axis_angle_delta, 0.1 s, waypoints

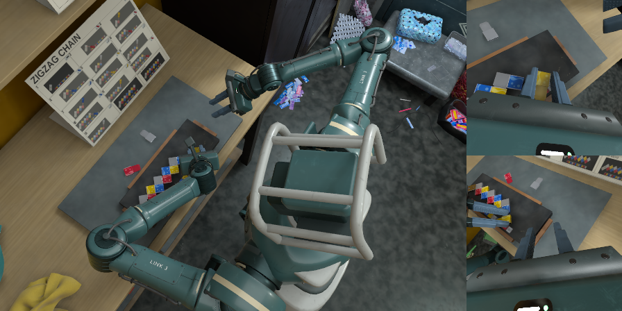R 417 -219 124, 53 52 -67, 71 -71 1, 35. L 397 -86 72, 51 -50 -70, -70 -71 -1, 25. Base. Camera 92 279 1229, 16 -34 -93, -83 -56 6

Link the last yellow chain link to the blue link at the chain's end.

right position: 0.0 0.0 0.0
left position: 6.9 0.2 -1.3; gripper: 2.3
base: 0.0 0.0 0.0
